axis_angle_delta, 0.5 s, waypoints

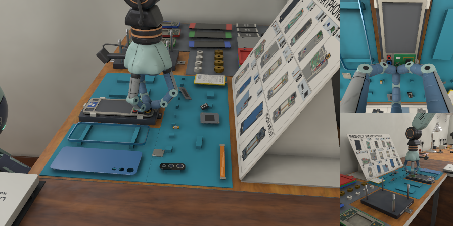R 429 -53 21, 0 0 -100, 49 87 0, 4, tips 0 -9 132, 9 5 133, -9 5 133. Base. Camera 559 -768 399, -11 87 -47, 99 12 0

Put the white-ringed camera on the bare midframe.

position: 0.0 0.0 0.0; gripper: 1.3; thumb: 0.0 -0.5 0.1; index: 0.4 0.2 0.0; middle: -0.4 0.2 0.0
base: 0.0 0.0 0.0
